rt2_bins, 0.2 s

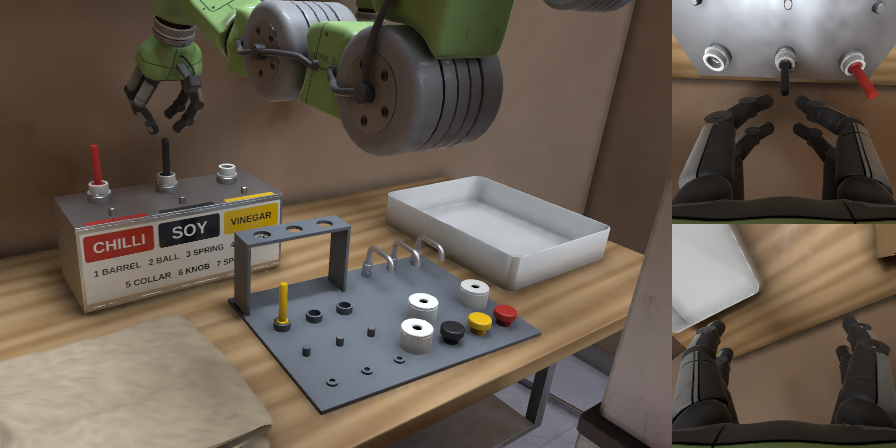R 719 -233 257, 0 0 -100, 39 92 0, 126, tips 18 -74 147, 18 74 147, -18 74 147, -18 -74 147. L 686 207 265, 42 0 -91, -1 100 0, 23, tips 18 19 146, 18 -20 147, -18 -19 146, -18 19 146. Base. Camera -247 537 501, 74 -55 -39, -57 -82 6

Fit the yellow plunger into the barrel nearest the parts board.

0 128 128 128 128 128 128 0 128 128 128 128 128 128 128 128 128 128 128 128 109 123 132 128 128 126 207 128 128 128 128 128 128 128 128 128 128 128 128 128 128 128
